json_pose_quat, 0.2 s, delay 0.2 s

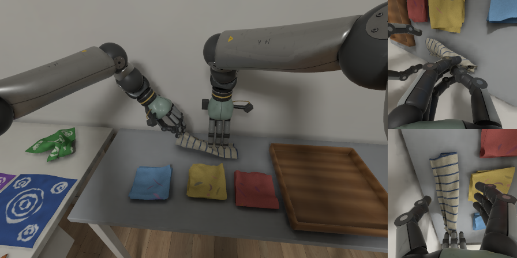R 631 -31 110, 0 0 -100, -100 0 0, 87, tips 0 -53 145, 23 52 147, 0 52 147, -23 52 147. L 637 105 109, 1 -59 -81, 1 81 -59, 0, tips 0 5 145, 23 8 143, 0 -10 149, -23 7 143. Base. Camera 140 9 550, 75 7 -66, 9 -100 0
{"right": {"position": [0.631, -0.031, 0.110], "rotation": [0.001, 0.705, -0.709, 0.002], "gripper": 0.087, "thumb": [0.000, -0.053, 0.145], "index": [0.023, 0.052, 0.147], "middle": [0.000, 0.052, 0.147], "ring": [-0.023, 0.052, 0.147]}, "left": {"position": [0.637, 0.105, 0.109], "rotation": [0.004, 0.004, 0.952, -0.307], "gripper": 0.000, "thumb": [0.000, 0.005, 0.145], "index": [0.023, 0.008, 0.143], "middle": [0.000, -0.010, 0.149], "ring": [-0.023, 0.007, 0.143]}, "base": [0.000, 0.000, 0.000]}

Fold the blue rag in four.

{"right": {"gripper": 0.088, "ring": [-0.023, 0.051, 0.147]}, "left": {"position": [0.637, 0.104, 0.114], "thumb": [0.000, -0.010, 0.137], "middle": [0.000, 0.006, 0.143]}}
